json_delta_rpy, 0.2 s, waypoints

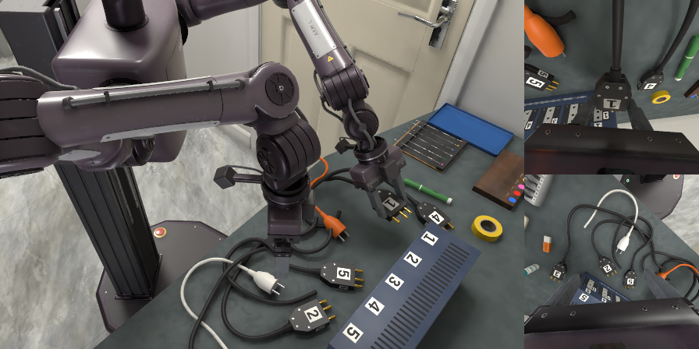R 351 -353 1019, 0 0 -100, 0 100 0, 110. L 600 -156 881, 43 -36 -83, 78 61 14, 53. Camera 326 -757 1609, -1 68 -73, 100 3 1

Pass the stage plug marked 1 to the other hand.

{"right": {"position": {"x": 0.2, "y": 0.1, "z": 0.2}, "rotation": {"roll": -0.1, "pitch": -0.1, "yaw": 0.0}}, "left": {"position": {"x": -12.9, "y": -0.9, "z": 30.7}, "rotation": {"roll": 2.3, "pitch": -5.5, "yaw": -7.1}, "grip": 0.39}}
